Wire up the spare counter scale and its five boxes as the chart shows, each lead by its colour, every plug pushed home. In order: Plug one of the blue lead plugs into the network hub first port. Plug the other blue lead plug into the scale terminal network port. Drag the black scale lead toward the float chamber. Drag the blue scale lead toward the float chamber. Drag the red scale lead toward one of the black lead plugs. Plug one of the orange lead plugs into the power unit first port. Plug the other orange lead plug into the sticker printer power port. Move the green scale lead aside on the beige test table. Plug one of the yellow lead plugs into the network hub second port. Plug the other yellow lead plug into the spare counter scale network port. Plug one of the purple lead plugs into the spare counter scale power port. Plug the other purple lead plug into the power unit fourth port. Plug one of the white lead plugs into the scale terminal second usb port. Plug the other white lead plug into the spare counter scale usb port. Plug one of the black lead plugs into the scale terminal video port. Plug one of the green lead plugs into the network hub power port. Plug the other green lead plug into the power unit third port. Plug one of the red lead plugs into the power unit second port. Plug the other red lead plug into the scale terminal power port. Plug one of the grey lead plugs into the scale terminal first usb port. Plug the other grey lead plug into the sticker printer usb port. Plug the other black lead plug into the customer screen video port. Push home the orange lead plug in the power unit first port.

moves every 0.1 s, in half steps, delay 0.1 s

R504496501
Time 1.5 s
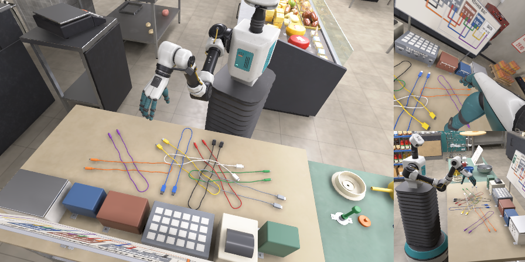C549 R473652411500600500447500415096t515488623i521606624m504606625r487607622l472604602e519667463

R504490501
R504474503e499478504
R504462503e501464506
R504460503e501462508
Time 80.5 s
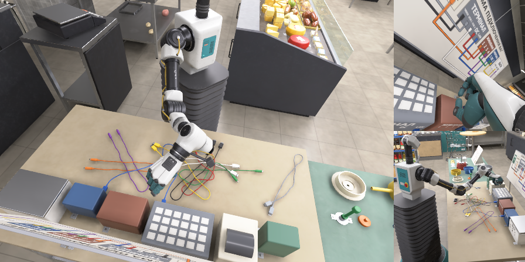C549 R481674332465592481453465419002t517535606i519559608m506544570r490540564l479539558e487673431

R535584549527492484500m500500502r500501501
R534588545526492486500m500500502r500501501
R531592537522492487500m500500502
R528596528520492487500
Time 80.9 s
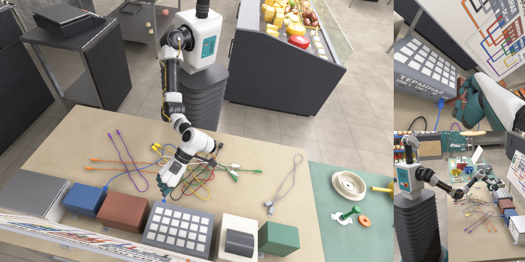C549 R488693342475597497455485412005t517533606i518562608m506544573r490540566l478539560e486680436

R521598521514492488500
R512598514509492491500
R507592507505494495500
R503578505
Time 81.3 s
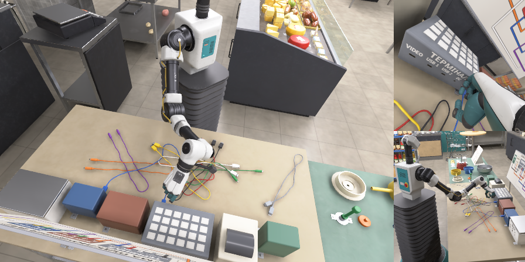C549 R493717347483598507460499408005t517533606i518562608m506544574r490540566l478539560e485685442

R502554502
R500536502
R500516502
Ri500499499
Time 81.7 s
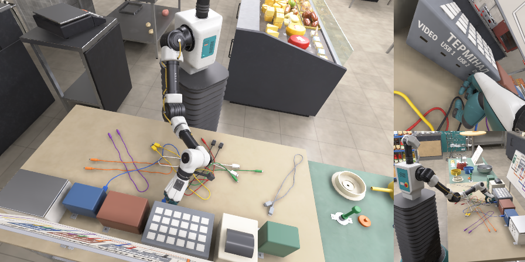C549 R494728347484598507460500408005t517533606i518562608m506544574r490540566l478539560e486686443

hold
hold
Rt500505500i500495500
hold
Ri500495500
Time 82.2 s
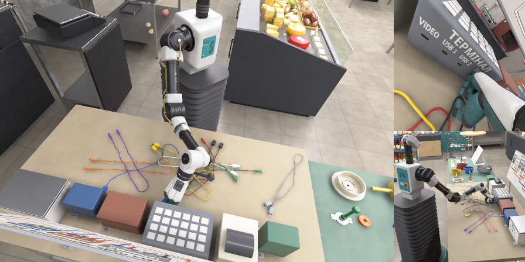C549 R494728347484598507460500408000t517536606i518558608m506544574r490540566l478539560e486687443

Ri501495500
Ri501495500
Rt500501500i501495499
Rt500502500i500494499
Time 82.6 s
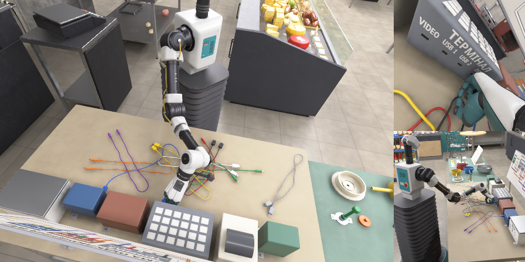C549 R494728347484598507460500408000t517537607i519554609m506544574r490540566l478539560e486687443

Rt500504500
Rt500505500i501494498
Rt500501499i501498498
Rt500504497i501495496m500500499r500500499l501500499
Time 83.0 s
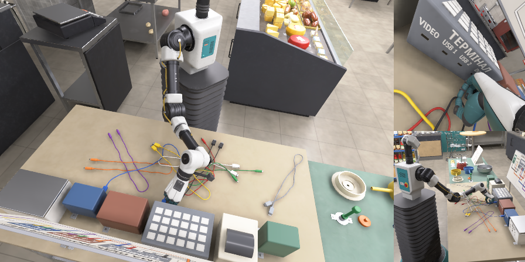C549 R494728347484598507460500408000t518538608i519552610m506544574r490540566l478539560e486687443

Rt501507495i502492494m500500497r500500497l501500497
Rt501508495
Rt500508496i501492495m500500497r500500497
Rm500500497r500500497l501500497
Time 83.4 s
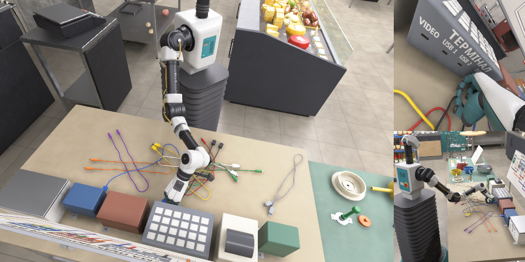C549 R494728347484598507460500408000t520538606i524551608m506544571r490540563l479539557e486687443

Rm500500497
Ri496494496m500500497r500500497
Rm500500497r500500497l500500498
Rm500500497l500500498
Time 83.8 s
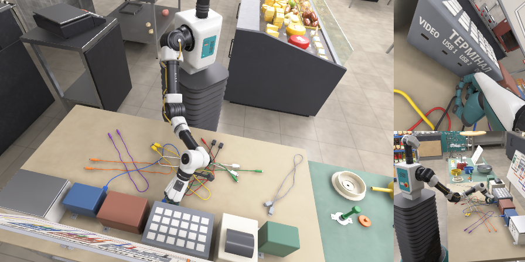C549 R494728347484598507460500408000t519538607i522551609m506544567r490540560l479539555e486687443

Ri500492495m500500497r500501497l500501498
R500488502m500500497l500501498
R498476500500502500500m500501498
R496458497500502502500r499501499l500501499
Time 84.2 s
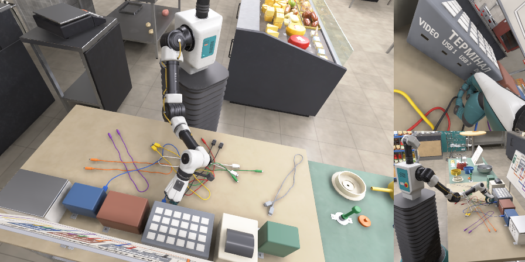C549 R493727347484598507460500408000t517538607i519552609m506544563r490541557l479540552e486686443

R497440495499504504500
R496430497497506504500r500502499l500501499
R494428499495508503500
R492430501493510505500
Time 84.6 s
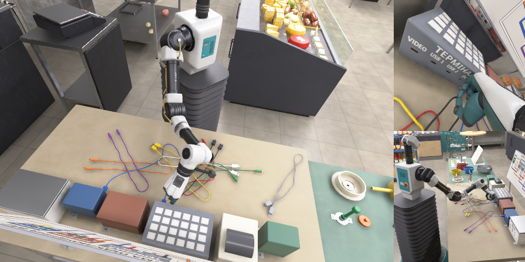C549 R493715346482598506456498410000t517538607i519552609m506545563r490543556l478541551e486684440

R490428499491512507500
R489430494491512509500
R483434490488512510500
R481438479486510510500
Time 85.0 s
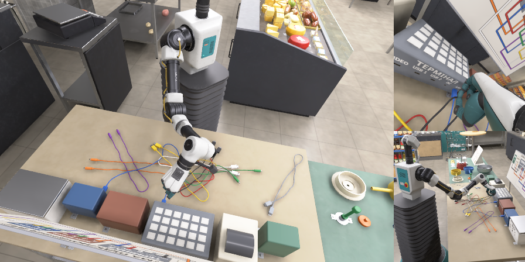C549 R490702345478597502450490414000t517538607i519552609m506545563r490543556l478541551e487682438

R476446470486508510500
R471454462486504510500
R468458457484502510500
R468462455485500508500
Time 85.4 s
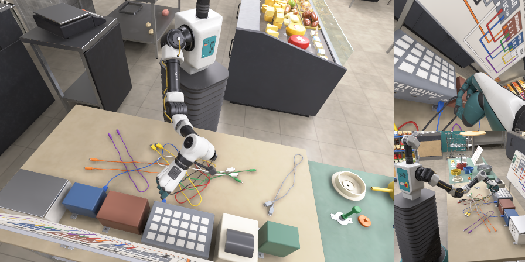C549 R485693337470595494447478418000t517538607i519552609m506545563r490543556l478541551e488677434

R470462455485498508500
R472458458485498508500
R473454462485496508500
R480446469487496508500
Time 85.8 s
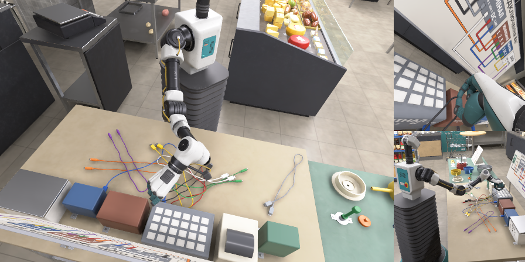C549 R477684326465592482450466420000t517538607i519552609m506545563r490543556l478541551e487671429

R486438482487498508500
R493430495487500506500
R499430508489500507500
R504434513491500505500
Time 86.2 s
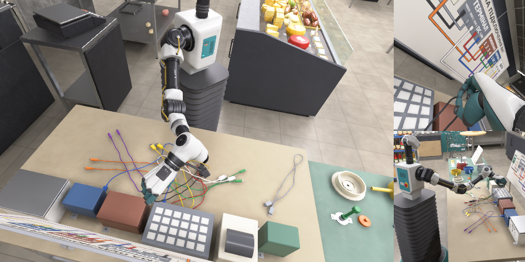C549 R475671323460588475453457423000t517538607i519552609m506545563r490543556l478541551e487668427

R506444513492500503500
R505460511495500503500
hold
hold
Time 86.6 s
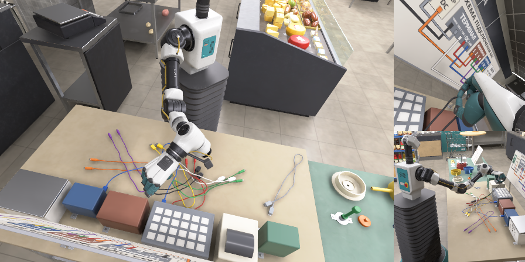C549 R476663325458586472454453425000t517538607i519552609m506545563r490543556l478541551e487667427

hold
hold
hold
hold
